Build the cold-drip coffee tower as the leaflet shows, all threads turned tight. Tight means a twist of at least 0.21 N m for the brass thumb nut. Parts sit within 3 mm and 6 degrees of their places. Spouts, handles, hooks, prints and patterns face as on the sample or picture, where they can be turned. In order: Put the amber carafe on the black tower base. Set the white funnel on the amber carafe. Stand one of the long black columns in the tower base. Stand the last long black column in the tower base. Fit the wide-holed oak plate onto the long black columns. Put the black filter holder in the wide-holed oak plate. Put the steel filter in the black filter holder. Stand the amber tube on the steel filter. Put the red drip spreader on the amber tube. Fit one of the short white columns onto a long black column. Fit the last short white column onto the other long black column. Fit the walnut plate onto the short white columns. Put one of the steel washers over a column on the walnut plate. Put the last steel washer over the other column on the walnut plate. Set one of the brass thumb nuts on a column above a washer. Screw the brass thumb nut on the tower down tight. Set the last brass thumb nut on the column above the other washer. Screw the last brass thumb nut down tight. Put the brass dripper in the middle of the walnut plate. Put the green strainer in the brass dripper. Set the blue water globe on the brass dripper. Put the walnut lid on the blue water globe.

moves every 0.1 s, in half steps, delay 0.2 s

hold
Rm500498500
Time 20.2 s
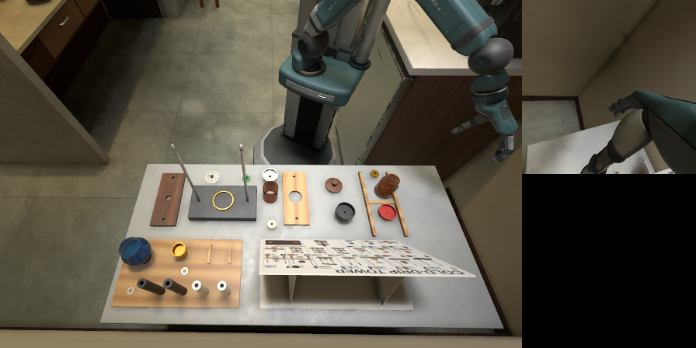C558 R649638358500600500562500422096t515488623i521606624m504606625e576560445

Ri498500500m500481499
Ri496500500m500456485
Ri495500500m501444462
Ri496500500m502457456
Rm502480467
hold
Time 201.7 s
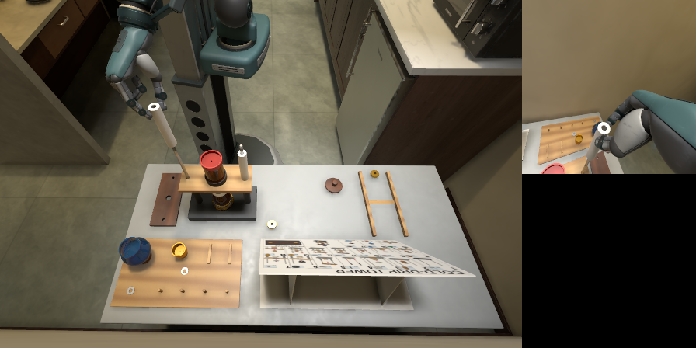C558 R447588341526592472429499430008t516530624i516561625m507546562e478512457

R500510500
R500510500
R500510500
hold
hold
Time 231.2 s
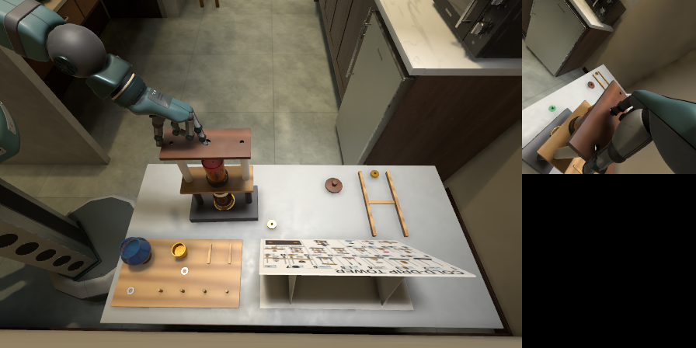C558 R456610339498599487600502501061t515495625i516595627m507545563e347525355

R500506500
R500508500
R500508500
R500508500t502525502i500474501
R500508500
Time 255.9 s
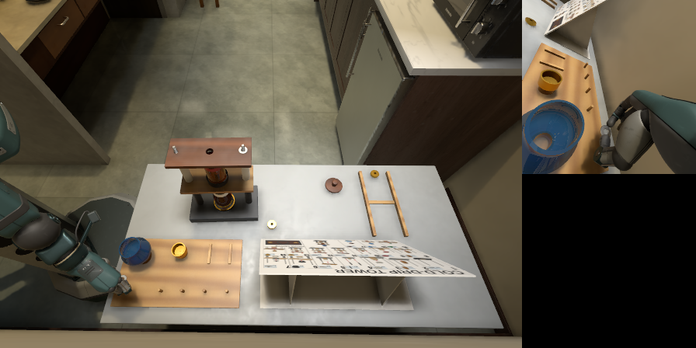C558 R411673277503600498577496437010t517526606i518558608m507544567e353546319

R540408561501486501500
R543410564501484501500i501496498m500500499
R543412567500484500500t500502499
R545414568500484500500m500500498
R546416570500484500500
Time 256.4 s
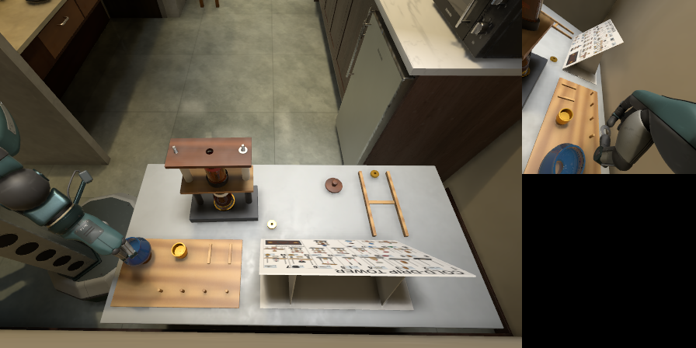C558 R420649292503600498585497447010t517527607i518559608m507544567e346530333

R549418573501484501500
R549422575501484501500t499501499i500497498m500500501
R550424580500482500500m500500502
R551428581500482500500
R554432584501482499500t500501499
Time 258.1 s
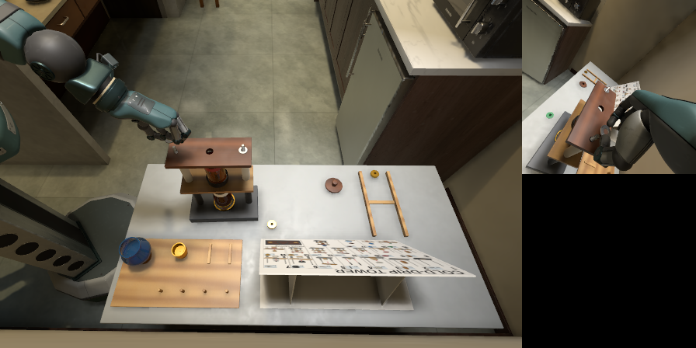C558 R450610339503600499598497482009t517527607i518559608m507544567e341522355

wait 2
R499512499
R500522497
R500526497
R501520499
R500510500
hold
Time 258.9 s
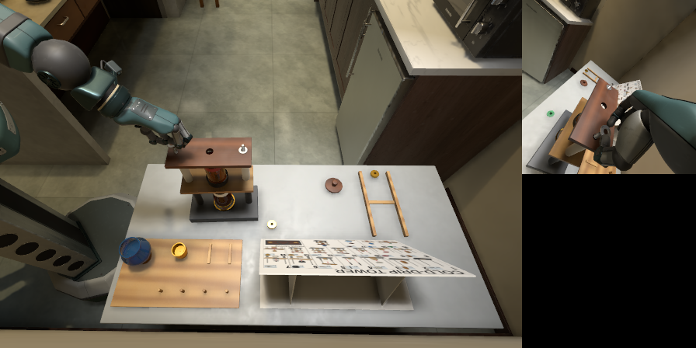C558 R450614338503600499598497481009t517527607i518559608m507544567e342523355

hold
R500504500
R500508500
R500510500
R500508500
R500506500
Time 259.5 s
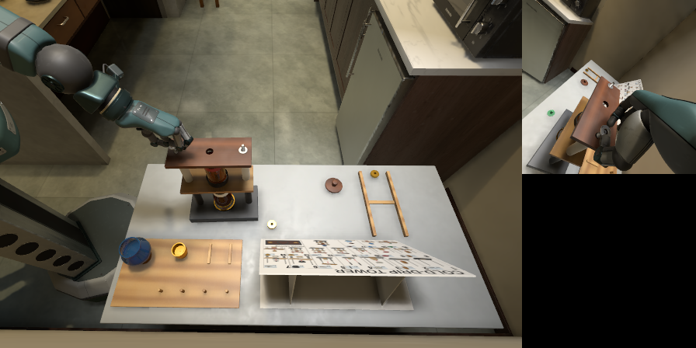C558 R450616338503600499598497481009t517527607i518559608m507544567e343523355

hold
hold
hold
R500504500
R500510500
R500514500
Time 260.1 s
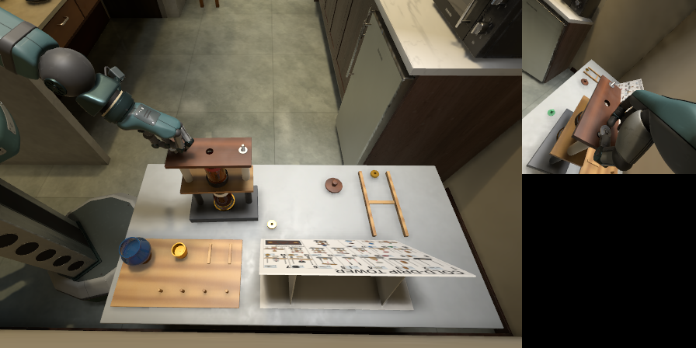C558 R450617338503600499598496481009t517527607i518559608m507544567e344523354

R499514501
R499512501
R500512500
hold
hold
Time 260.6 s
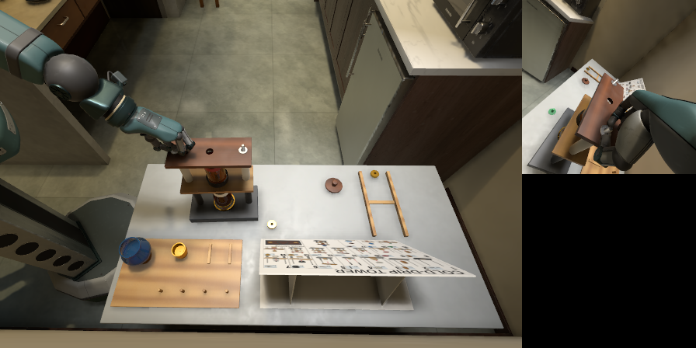C558 R450620338503600499598496481009t517527607i518559608m507544567e345524354

hold
Ri500499500
R500498500t499500500i500499500
Rt500498500i500502500
Rt500495501i500504500
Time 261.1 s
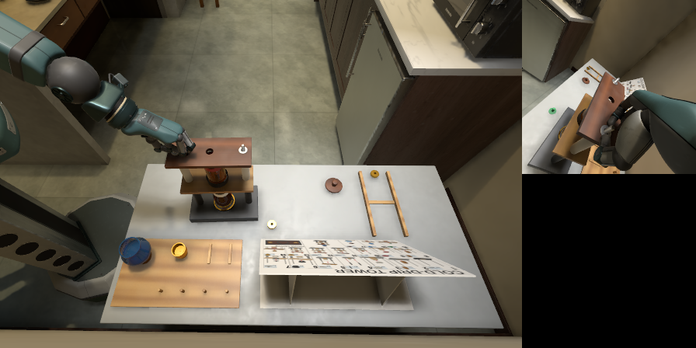C558 R450621338503600499598497481009t517527607i518559608m507544567e345524354

Rt500493500i499512499m500500502
Rt500498500m500500504
Rm500500505
R500496500m500500505
R500478500
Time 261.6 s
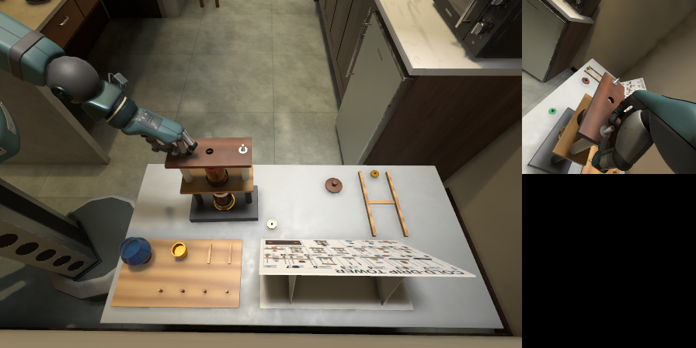C558 R450621338503600499598497481020t516521607i517568608m507544569e345524354

R500458500
R497438500
R496426501
R491410503
R483404505
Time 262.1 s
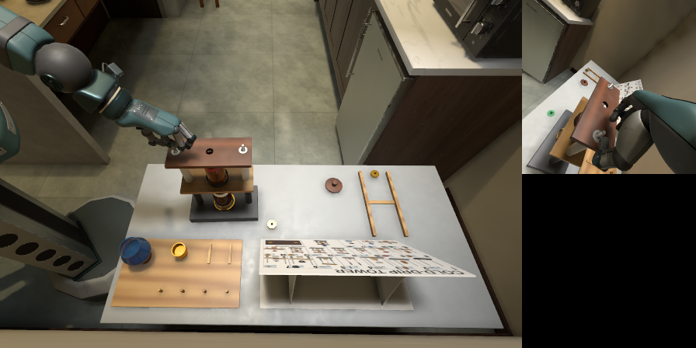C558 R450613338503600499598496481019t517523607i517571607m507544574e342522355

R470416510
R459440512500498503500
R452470514
R450496512
R459520512
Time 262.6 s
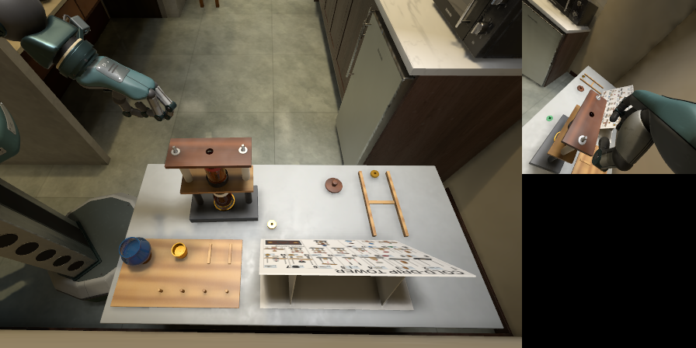C558 R444592340503600499598497482019t517523607i517571607m507544574e330517357

R472538508500500503500
R496550501501500504500
R518552496
R545546489500500503500
R562536484500500503500
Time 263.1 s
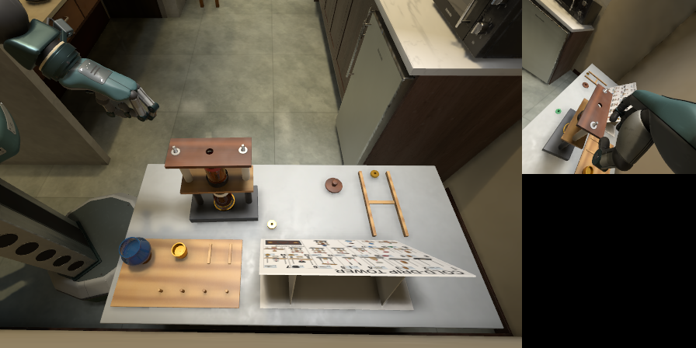C558 R436599342501600500598499482019t517523607i517571607m507544574e327516358

R562522481
R551512484500502500500
R527504490
hold
R500498500
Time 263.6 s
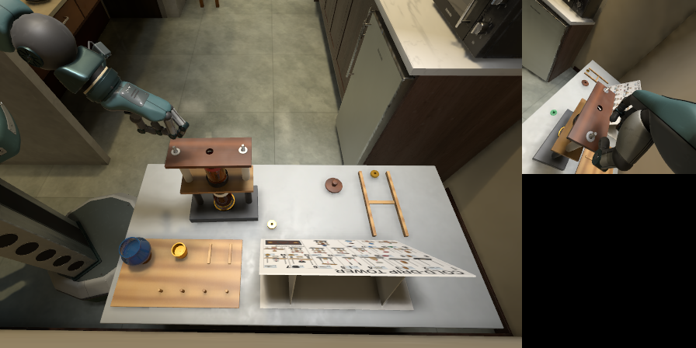C558 R449606339499600500598501482019t517523607i517571607m507544574e339521355

hold
hold
hold
R500500500 B501500503
B502500511
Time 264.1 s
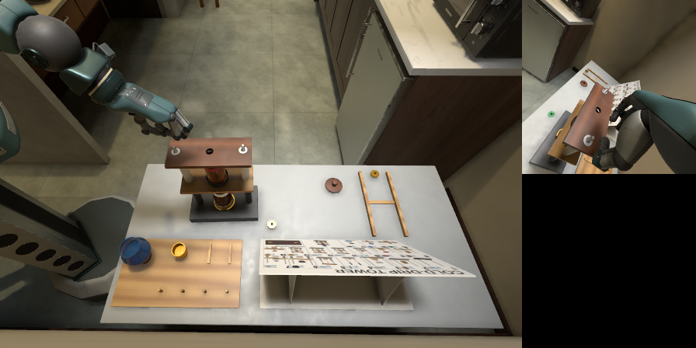C558 R450606338500600500598500482019t517523607i517571607m507544574e340522355

B505500523
R500500503 B507500536
B510500547
R500500503 B511501557
B513501566
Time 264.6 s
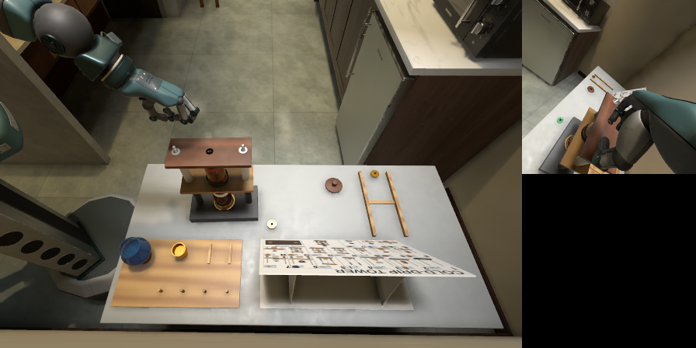C558 R453606352500600500599500489019t517523607i517571607m507544574e341522359

B515501573
B516501576
R500500503 B517501580
R499500501500500500500 B517501582
B517501581
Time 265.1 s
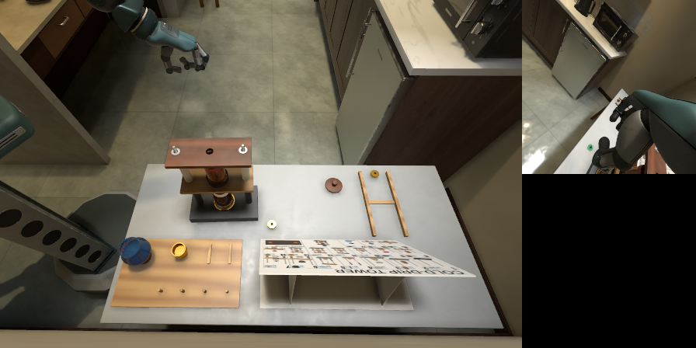C558 R451606404500600500599500517019t517523607i517571607m507544574e343522381

B516501577
B515501573
B513501566
B512501558
B510501548
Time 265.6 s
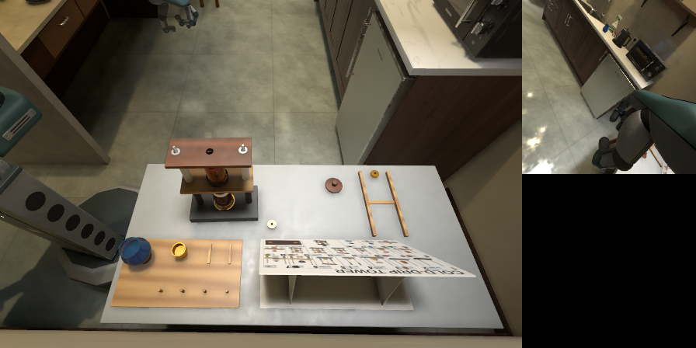C558 R438606448500600500591500541019t517523607i517571607m507544574e339522397

R501500499 B508501536
B505500524
B503500512
R501500499 B502500502
B504500493
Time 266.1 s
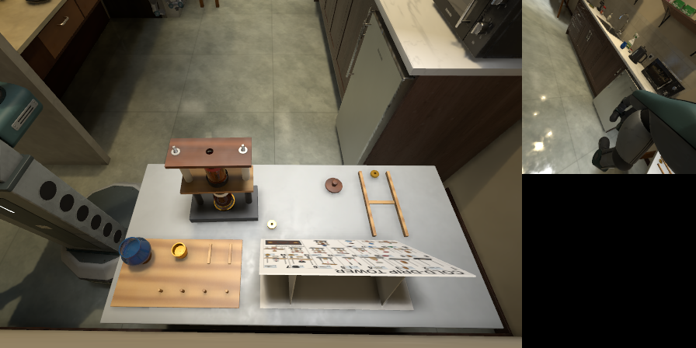C558 R426606471500600500584500554019t517523607i517571607m507544574e335522408

B508500487
B513500481
B517500476
R500500500 B521500470
R501500499 B525499464
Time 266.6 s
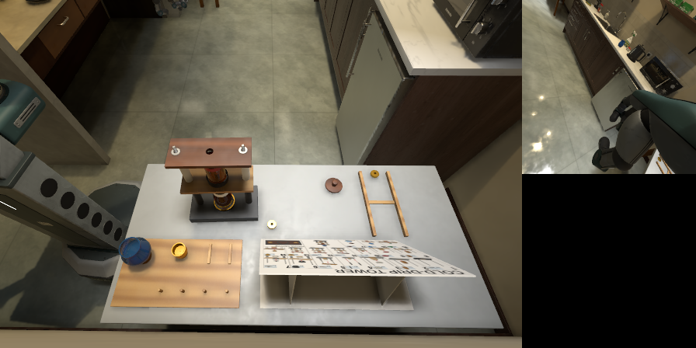C558 R430606470500600500586500550019t517523607i517571607m507544574e336522410

B529499459
B532499454
B535499451
B539498444
R501500499 B543498439
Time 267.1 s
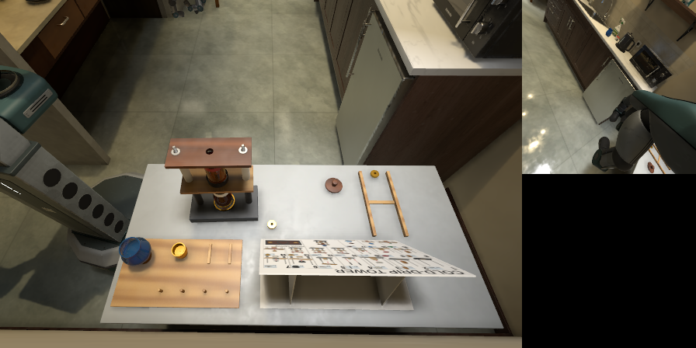C558 R445606465500600500593500538019t517523607i517571607m507544574e342522419

B546497435
B549497432
B551497429
B554496426
R501500499 B556496421
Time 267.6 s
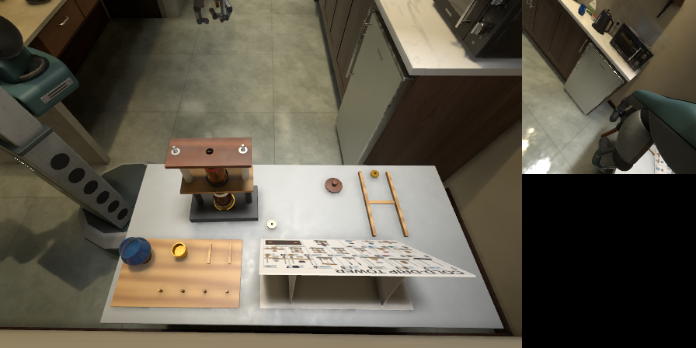C558 R467606452500600500599500516019t517523607i517571607m507544574e356522430

B558495419
B559495418
B561495416
B562495416
B564495413
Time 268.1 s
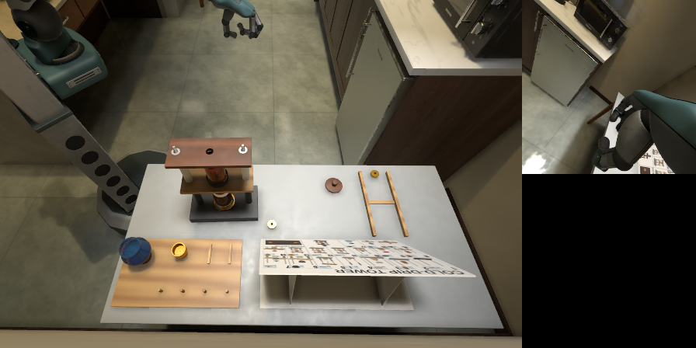C558 R489606429500600500599500486019t517523607i517571607m507544574e376522440

B564494411
B564494410
B564494412
B564494414
B564494413
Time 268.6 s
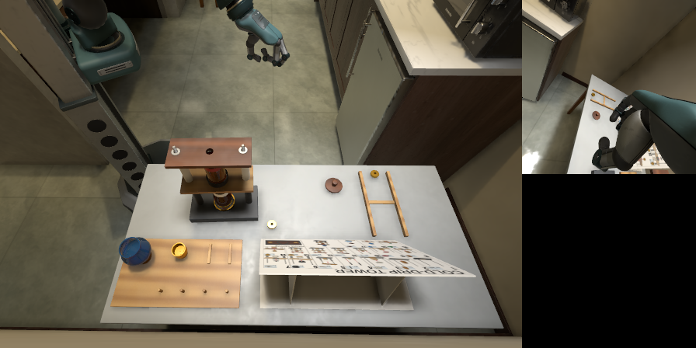C558 R505606398500600500590500455019t517523607i517571607m507544574e402522444

B563494413
B562494415
B561495417
B560495420
B558495421
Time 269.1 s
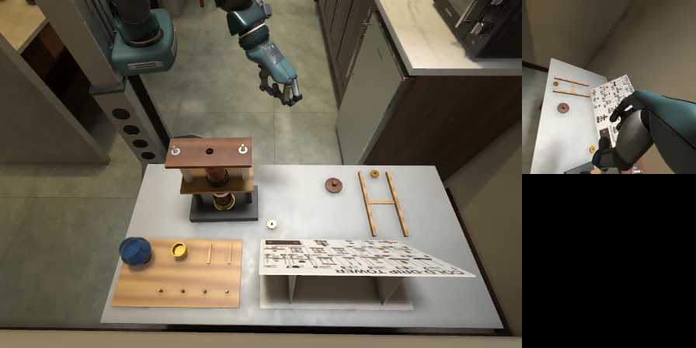C558 R511606363500600500571500429019t517523607i517571607m507544574e427522440

B556495422
B553495427
B550496432
B548496436
B545496440
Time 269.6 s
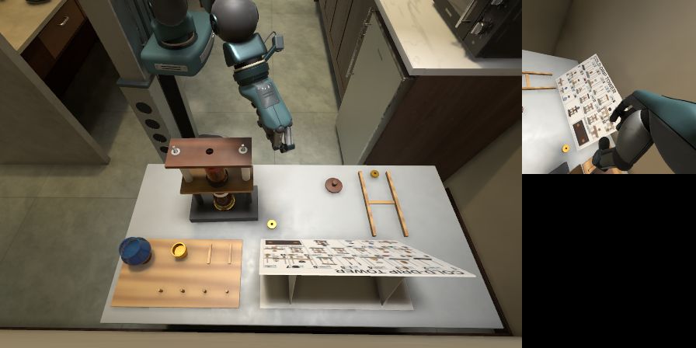C558 R506606332500600500548500412019t517523607i517571607m507544574e448522429

B543497444
R500500500 B539497451
B536498455
B532498460
B528498466
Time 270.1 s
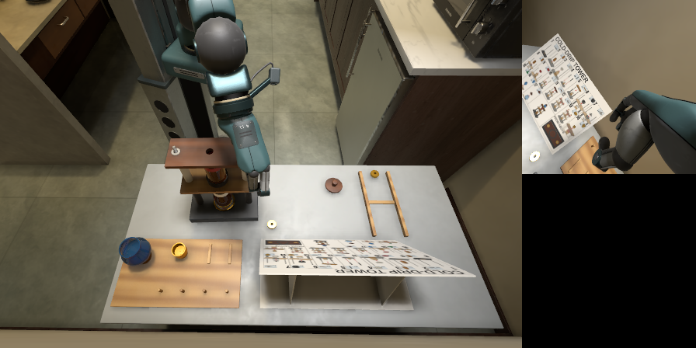C558 R496606310500600500527500404019t517523607i517571607m507544574e462522417

B524499471
R499500501 B521499477
B517499481
R501500501 B513499486
B509499491
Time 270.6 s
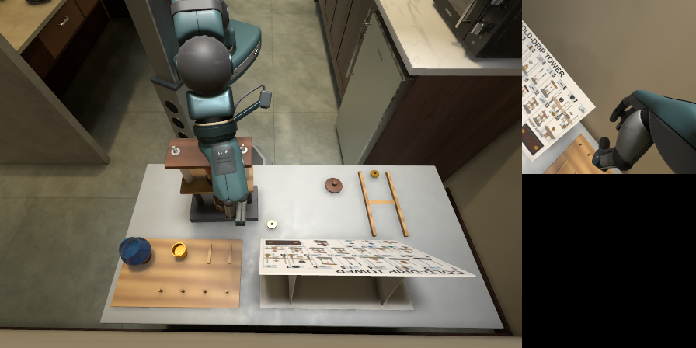C558 R489606298500600500514500401019t517523607i517571607m507544574e469522408

B505499494
B501499500
B499499509
B499499520
R503500500 B500499532
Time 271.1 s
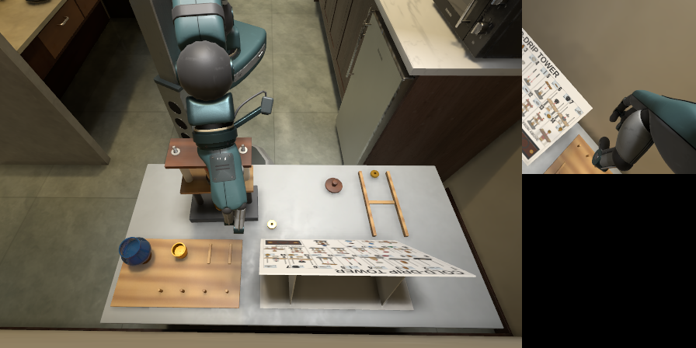C558 R489606296500600500513500401019t517523607i517571607m507544574e471522406

B500499544
R503500500 B500499556
B500499565
B501499571
R501500501 B501499577
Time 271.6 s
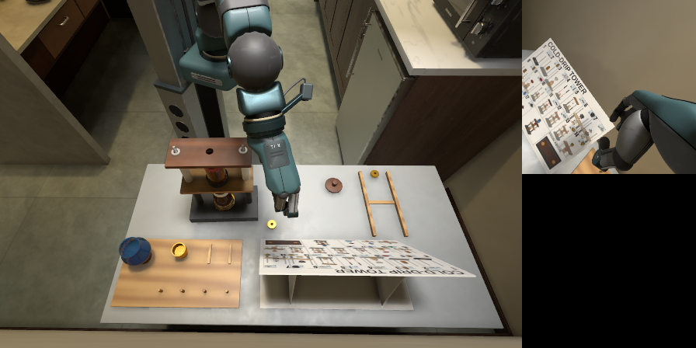C558 R513606303500600500528500404019t517523607i517571607m507544574e477522408

B501499580
B501499582
B501499581
B501499578
B501499574
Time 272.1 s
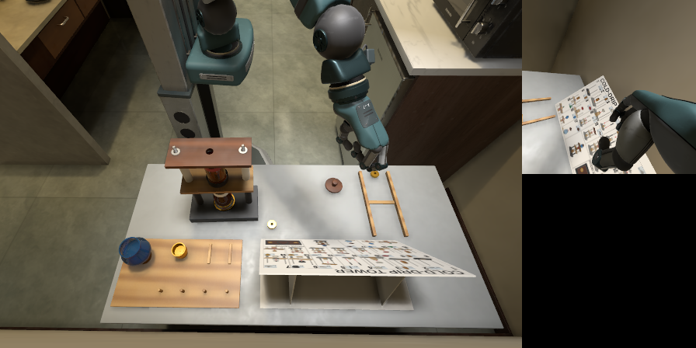C558 R552606326500600500554500416019t517523607i517571607m507544574e488522417

B501499567
B501499560
B501499550
R500500500 B501499540
R499500499 B501499528
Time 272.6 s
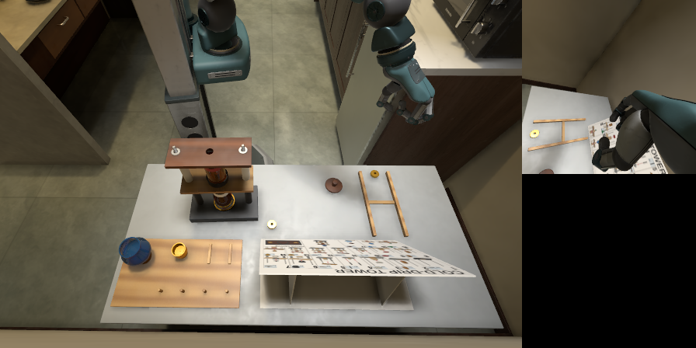C558 R580606354500600500573500431019t517523607i517571607m507544574e496522427

B501499516
R500500497
hold
hold
hold
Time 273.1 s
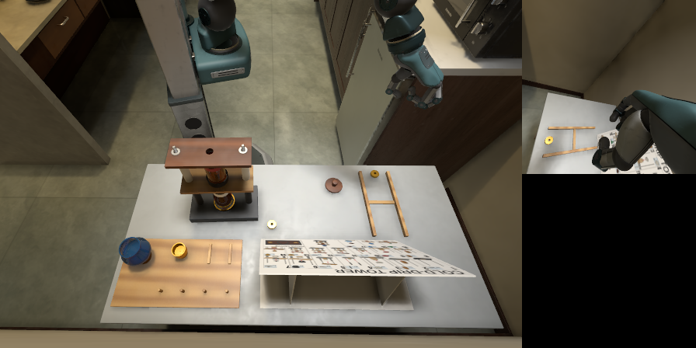C558 R587606363500600500577500437019t517523607i517571607m507544574e498522431

B500500500
Rt501499503i499503505
Rt501491512i498513514
Rt501478517i498526517
Rt499470514i499529511
Rt499473505i501518503
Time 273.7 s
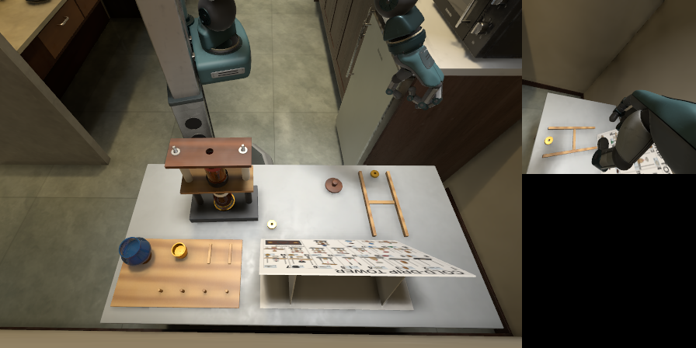C558 R587606363500600500577500437023t517521611i516575613m507544574e499522431

Rt498485500i501509499
Rt498494498
hold
hold
R504522501t500507501i499495501
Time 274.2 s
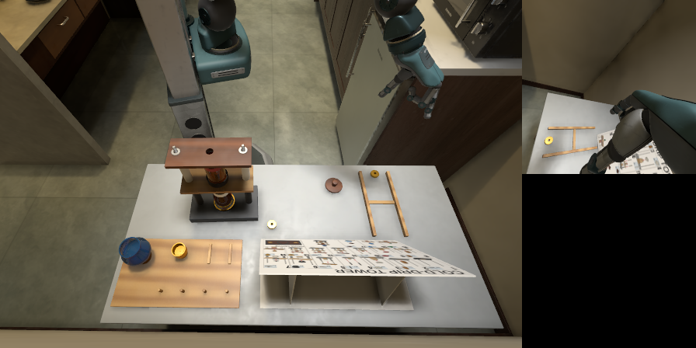C558 R587606363500600500577500437070t516488623i516603625m507544574e499522431

R508548503500498500500t500515502i499489502
R514576506i500488501
R520594506500496500500i500487500
R521606507500496500500i500490500
R523608509500496500500i500489500
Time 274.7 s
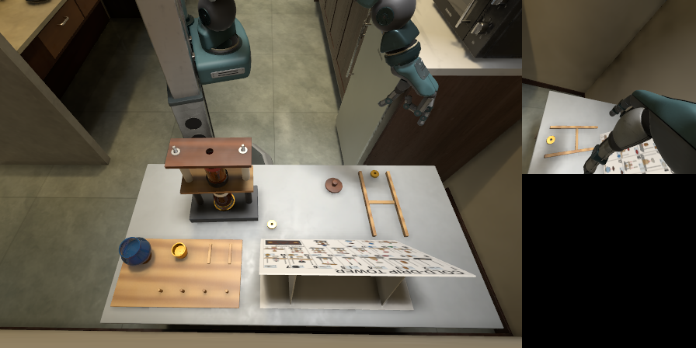C558 R588615364500600500578500437056t515499624i515595626m507544574e502524429

R521606510499496499500t500501498i500488500
R520606509t500506499i500489500
R520608509499498499500t500509500i500495500
R523608509500496500500t500509500i500497500
R523608509t500510500
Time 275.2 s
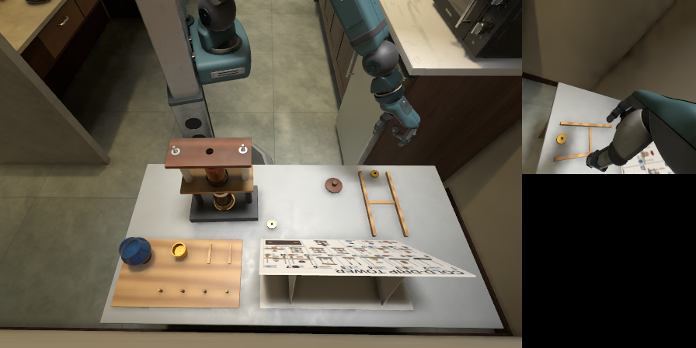C558 R594643366500600500580500440040t515506625i515578626m507544574e514534421

R521606507500496500500t500499500i500497500
R521604507t500502499i500493499m500500499
R520600509499498499500i500499500m500500501
R515580507499498499500t500506499i500497499m500500499
R511556506499498499500t500504500i500503500m499500501
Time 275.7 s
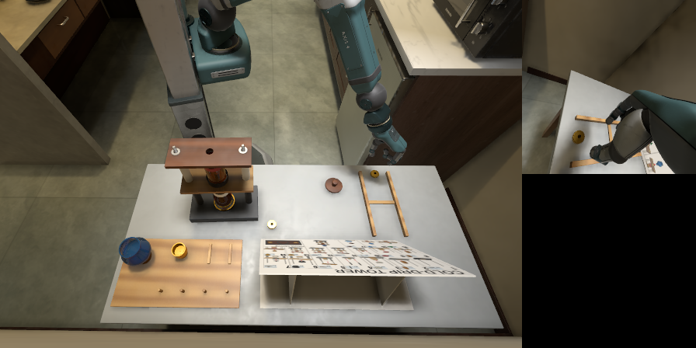C558 R600673368499600500582501443028t515514624i515571625m507544573e528555414

R506528503
hold
hold
hold
hold
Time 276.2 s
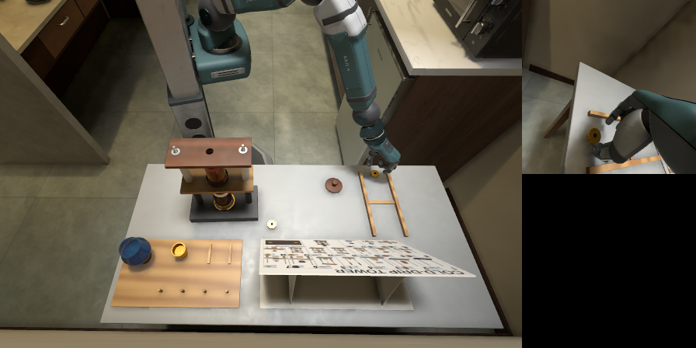C558 R602683369500600500583500444025t515519624i515574625m506544574e531561413

R500500500
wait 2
R504518499
R506536497
R506546497
R501542499
R499526501
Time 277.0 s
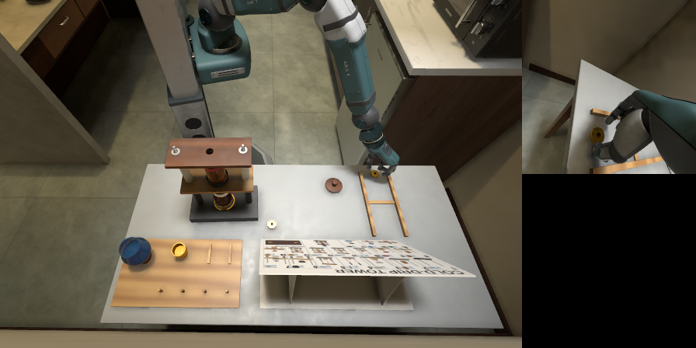C558 R603688369500600500583500444025t515519624i515574625m506544574e532564412

hold
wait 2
Rt500505500i500496500
hold
Ri500496500
Rt500504500i500496500
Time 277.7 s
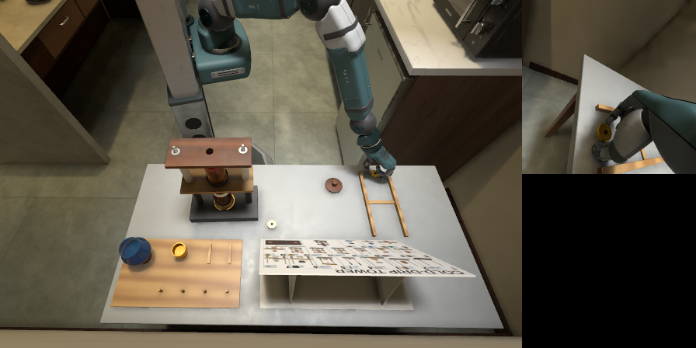C558 R603693369500600500583500444024t515520624i515573625m506544574e534569411

Rt500504500i500496500
Ri500496500
Rt500504500i500496500
Rt499500500i500499500
Rt500508498i501492498m500500499
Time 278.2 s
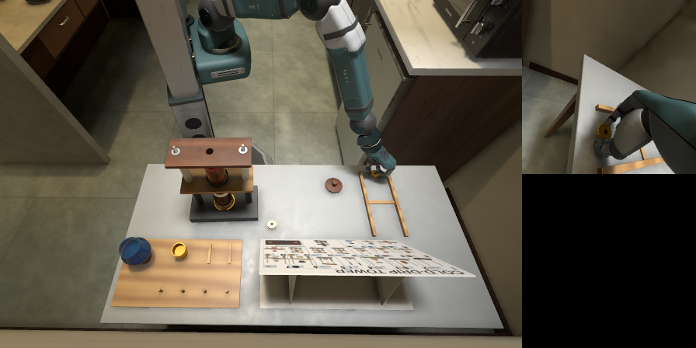C558 R603693369500600500583500444015t516526624i516568625m506544574e534569411

Rt501515495i502485495m501500497
Rt502521494i503480494
Rt502519494m500500497
Ri502481494m500500497
Rm500500497
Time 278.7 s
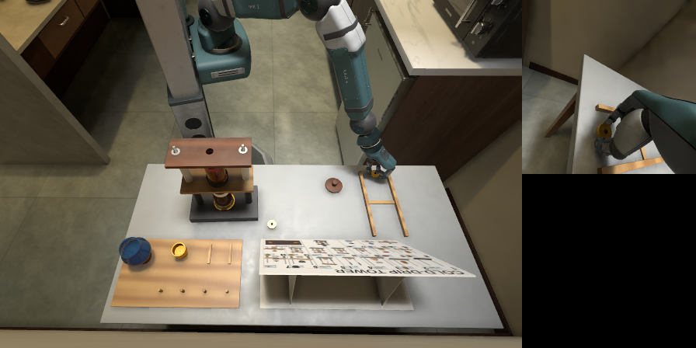C558 R603693369500600500583500444012t516528624i517566625m507544571e534569411

Rm500500497
Rm500500497
hold
R500492500m500500497
R500476500
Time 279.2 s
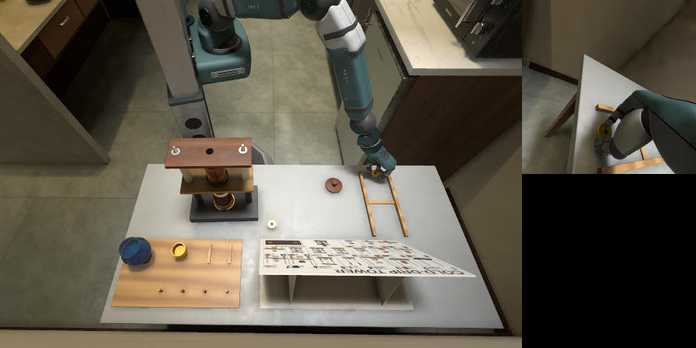C558 R603693369500600500583500444011t516528624i515566625m507544567e534569411

R489460497500502500500m500500497
R470452493500504500500
R451442487500508500500
R432432482500510500500
R421426479501512501500
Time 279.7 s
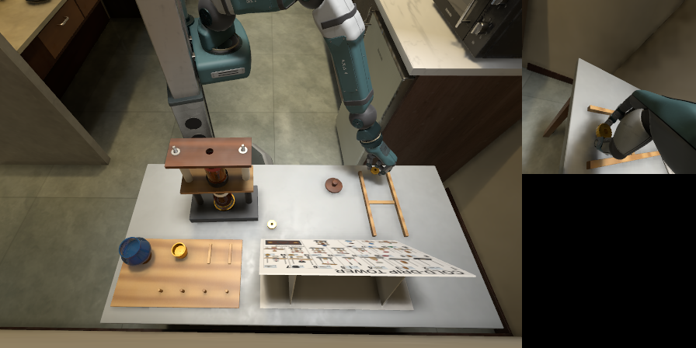C558 R599684367500600500581500442011t516528624i515566625m507544563e531562412

R414424478501512501500
R413424476501514501500t500519494m500501499
R413424476500514500500
R413424476500514500500
R413426476501516501500
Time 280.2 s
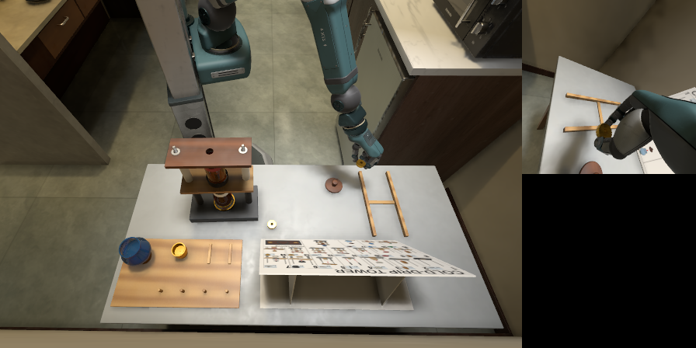C558 R576663362501600500573499432012t516528624i515566625m507545563e514539414

R411426475501516501500
R411426475501516501500
R408428475501518501500
R407430474501518501500
R407432474499518501500
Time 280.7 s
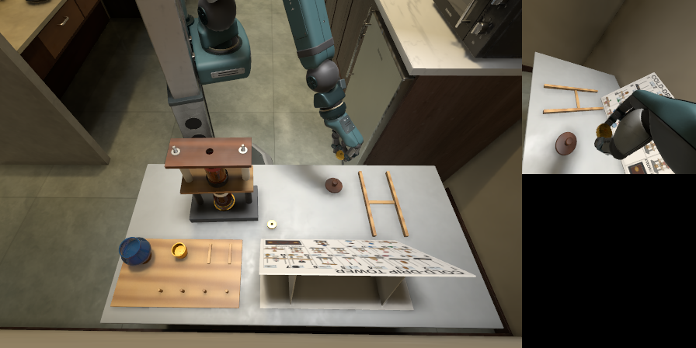C558 R556646357501600500564500423012t516528624i515566625m507545562e500527419

R406432472499520501500
R404434473501520501500
R401434473501522501500
R401434473501522501500
R401434473501522501500
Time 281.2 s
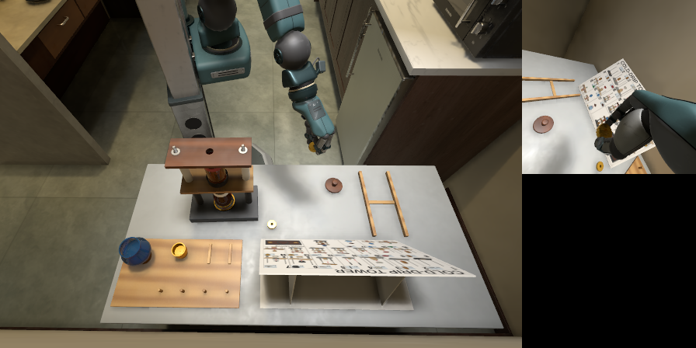C558 R533629351500600500549500413012t516528624i515566625m507545562e484518429

R401436473501522501500
R400438472499524501500
R397442472499524501500
R396448471500524500500t500518494i504481493
R406460472501522501500
